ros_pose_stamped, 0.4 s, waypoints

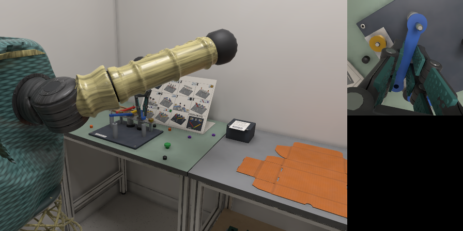R 638 -139 124, 1 1 -100, -64 77 0, 15. Base. Camera -446 -786 563, 86 37 -34, 41 -91 3
pose: {position: {x: 0.6375, y: -0.1392, z: 0.1239}, orientation: {x: -0.341, y: 0.940, z: 0.002, w: 0.006}}
gripper: {position: 0.0151}
base: {forward: 0.0000, left: 0.0000, turn_left: 0.000}

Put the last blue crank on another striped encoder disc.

pose: {position: {x: 0.6365, y: -0.1418, z: 0.1179}, orientation: {x: -0.336, y: 0.942, z: 0.001, w: 0.007}}
gripper: {position: 0.0003}
base: {forward: 0.0000, left: 0.0001, turn_left: 0.001}
